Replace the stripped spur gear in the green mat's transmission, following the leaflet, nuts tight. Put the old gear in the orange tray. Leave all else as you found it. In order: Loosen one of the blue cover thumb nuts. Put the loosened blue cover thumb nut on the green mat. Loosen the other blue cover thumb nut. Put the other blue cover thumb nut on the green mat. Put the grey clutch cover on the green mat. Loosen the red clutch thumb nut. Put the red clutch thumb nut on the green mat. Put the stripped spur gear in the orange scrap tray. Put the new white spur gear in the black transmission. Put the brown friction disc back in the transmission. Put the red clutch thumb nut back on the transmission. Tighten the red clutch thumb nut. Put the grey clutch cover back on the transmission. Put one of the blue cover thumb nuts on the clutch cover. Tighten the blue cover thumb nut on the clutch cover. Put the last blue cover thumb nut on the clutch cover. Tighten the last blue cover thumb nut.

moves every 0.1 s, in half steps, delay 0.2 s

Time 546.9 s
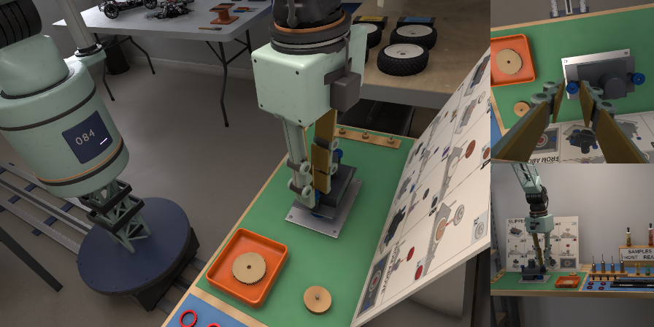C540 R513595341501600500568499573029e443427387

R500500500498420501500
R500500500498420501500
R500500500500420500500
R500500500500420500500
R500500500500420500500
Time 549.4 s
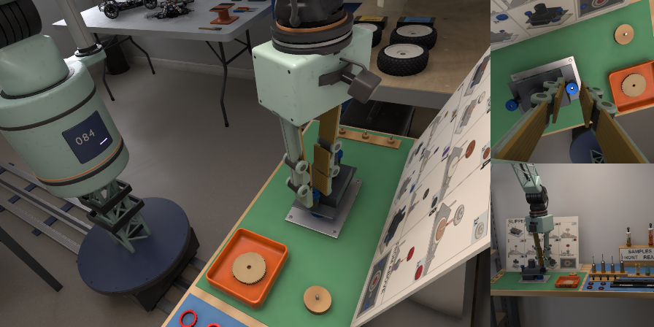C540 R513595341500600500416500445026e443427387

R500500500499582498500
R500500500500586500492
R500500500500586500500
R500500500500584500500
R500500500500584500500
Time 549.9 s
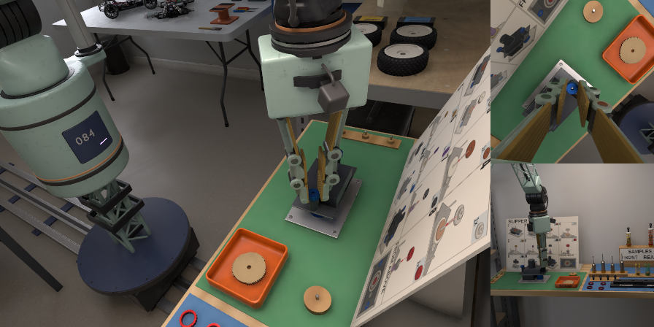C540 R513595341500600500400500505019e443427387

R500500500500584500500
R500500500500584500500
R500500500500584500500
R500500500500584500500
R500500500500584500500
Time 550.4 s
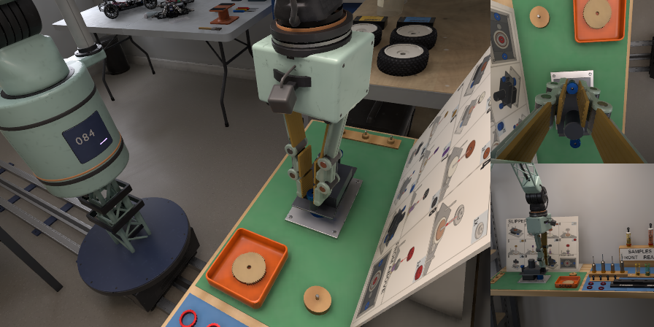C540 R513595341500600500431500572019e443427387

R500500500500584500500
R500500500500584500500
R500500500500582500500
R500500500500584500500
R500500500500584500500
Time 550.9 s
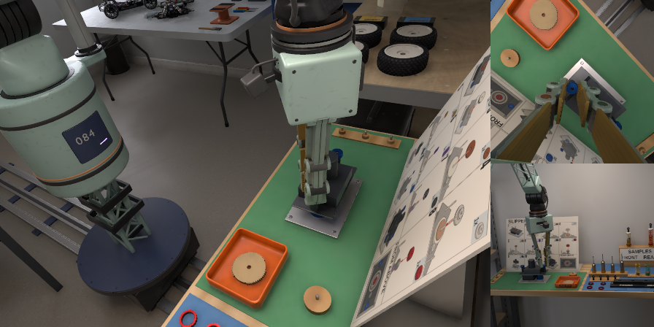C540 R513595341500600500500500600019e443427387

R500500500500584500500
R500500500500584500500
R500500500500584500500
R500500500500584500500
R500500500500584500500
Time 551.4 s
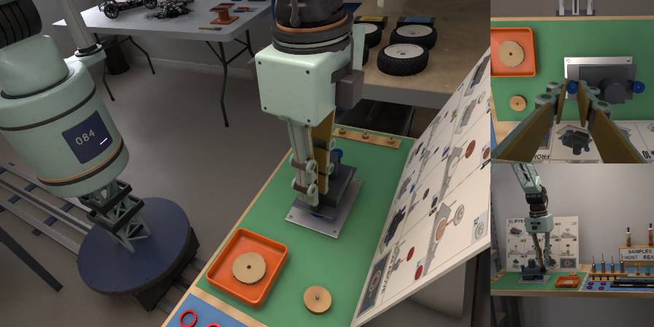C540 R513595341500600500569500572019e443427387

R500500500500584500500
R500500500500584500500
R500500500500584500500
R500500500499584498500
R500500500500584500500
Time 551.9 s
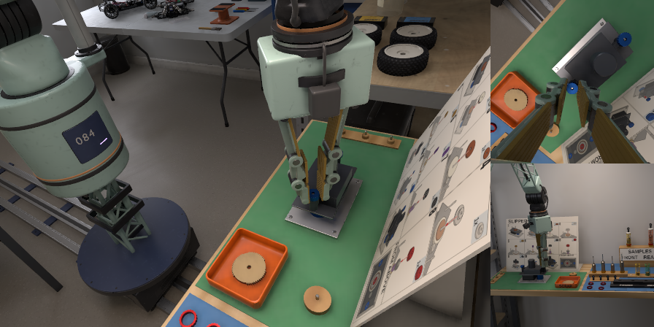C540 R513595341500600500600500504019e443427387

R500500500500584500500
R500500500500584500500
R500500500500584500500
R500500500500584500500
R500500500500584500500
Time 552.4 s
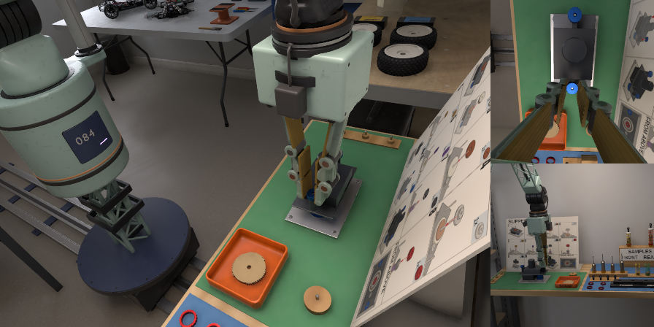C540 R513595341500600500575500434019e443427387

R500500500500584500500
R500500500500584500500
R500500500500584500500
R500500500500578500510
R500500500500552500509
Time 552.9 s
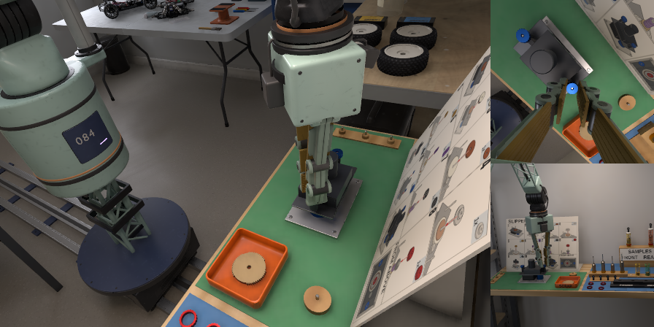C540 R513595341500600500508500400019e443427387

R500500500500524500500
hold
hold
hold
hold
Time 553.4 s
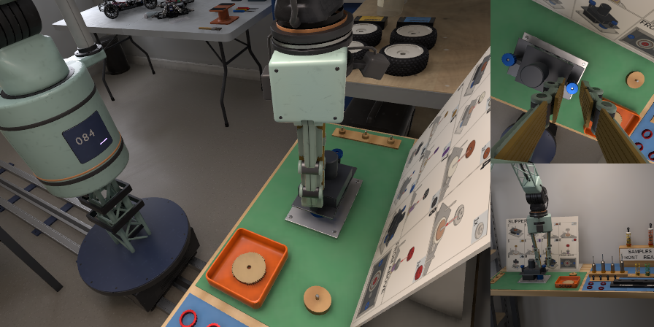C540 R513595341500600500476500403029e443427387

R500500500500468500500
R500500500500436500500
R500500500500420500500
R500500500500418500500
R500500500500418500500
R500500500500420500500
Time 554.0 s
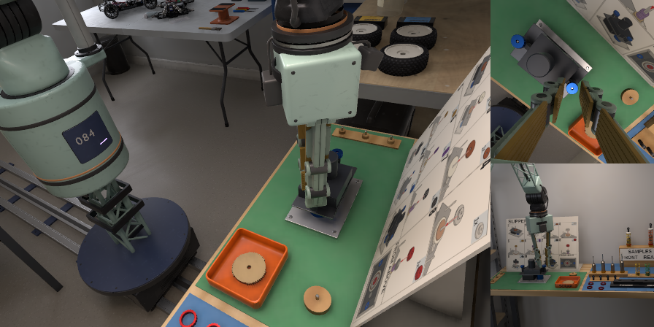C540 R513595341500600500513500401029e443427387

R500500500500420500500
R500500500500420500500
R500500500500420500500
R500500500500420500500
R500500500500420500500
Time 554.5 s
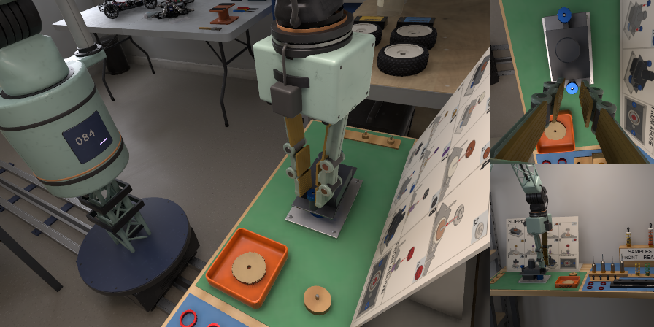C540 R513595341500600500571500430029e443427387

R500500500500420500500
R500500500500420500500
R500500500500420500500
R500500500500420500500
R498500501500420500500
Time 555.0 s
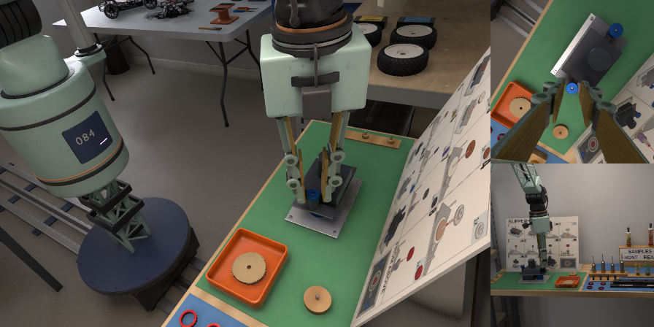C540 R513595341500600500600500495029e443427387

R498500501500420500500
R500500500500420500500
R502500499500420500500
R500500500500420500500
R500500500500420500500
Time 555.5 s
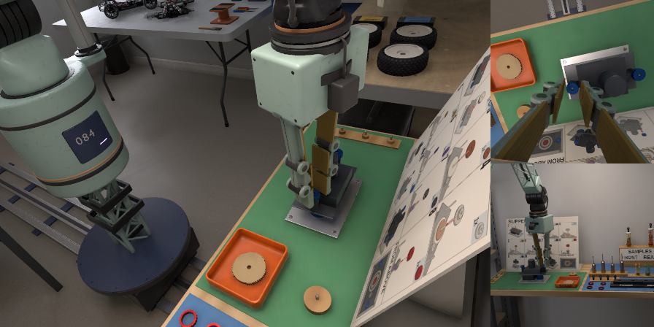C540 R513595341500600500573500568029e443427387

R500500500500420500500
R500500500500420500500
R500500500500420500500
R500500500500420500500
R500500500500420500500
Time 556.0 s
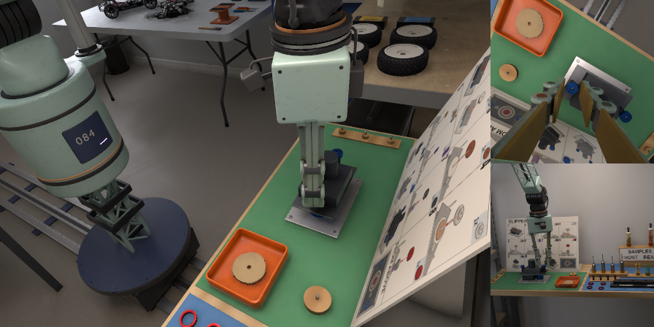C540 R513595341500600500509500600029e443427387

R500500500500420500500
R500500500500420500500
R500500500500420500500
R500500500500420500500
R500500500500420500500
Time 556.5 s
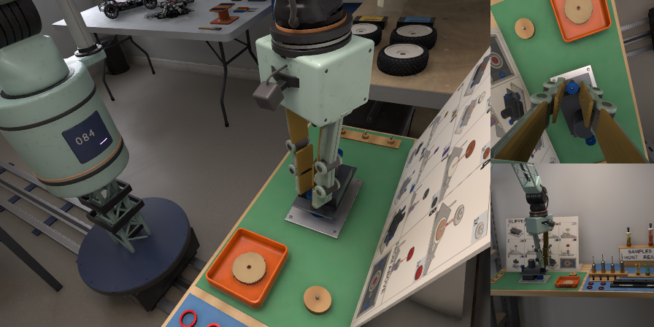C540 R513595341500600500440500580029e443427387

R500500500500420500500
R500500500500420500500
R500500500499420498500
R500500500499420498500
R500500500500420500500
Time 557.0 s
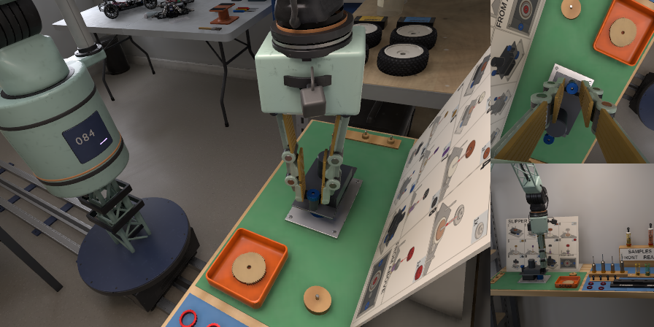C540 R513595341500600500402500520029e443427387

R500500500500420500500
R500500500500426500500
R498498501500452500500
R500500500
hold
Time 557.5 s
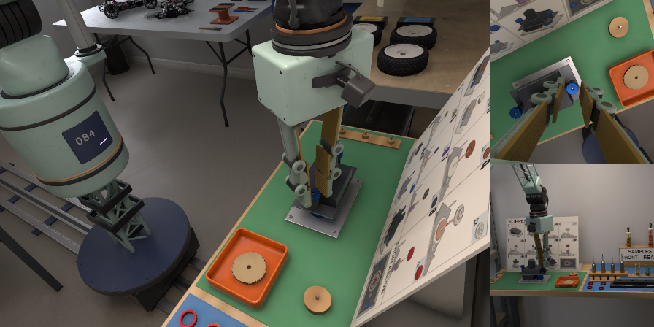C540 R513595341500600500410500456029e443427387

hold
R500498500500504500484
R500498500500512500500
R500500500500538500500
R500502500500566500500
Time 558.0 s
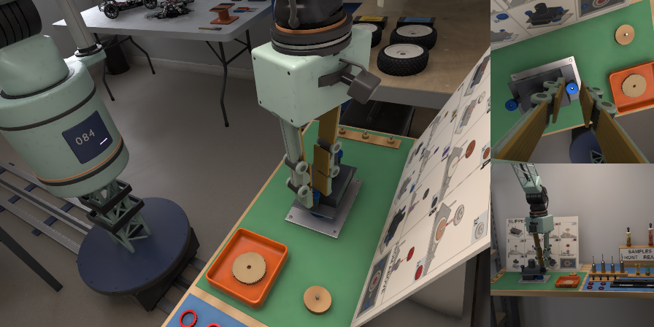C540 R513595341500600500417500444029e443427387

R500502500500582500500
R500502500500584500500
R500502500500584500492
R500502500500584500500
R500502500500584500500
